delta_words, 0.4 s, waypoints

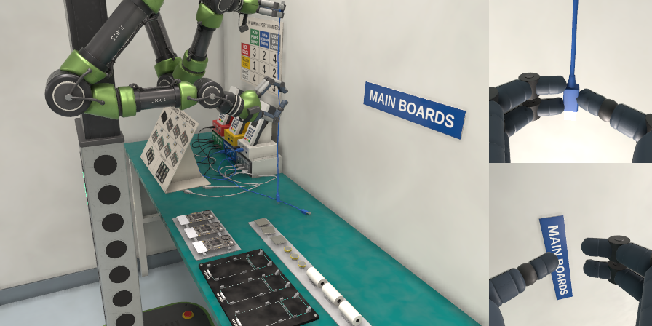R 120 295 1236, 92 -20 34, -18 -98 -7, 21, tips 0 -20 129, 12 18 131, -12 19 131. L 118 79 1428, 95 21 23, -23 0 97, 9, tips 0 14 129, 12 -12 130, -12 -12 130. Base. Camera 1557, 0 38 93, 100 0 0

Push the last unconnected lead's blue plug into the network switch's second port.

R right 0 tipaway 0 open 1t500499500i500500500m500500500 L right 0 close 9t500495498i500504498m500503499 B500500500
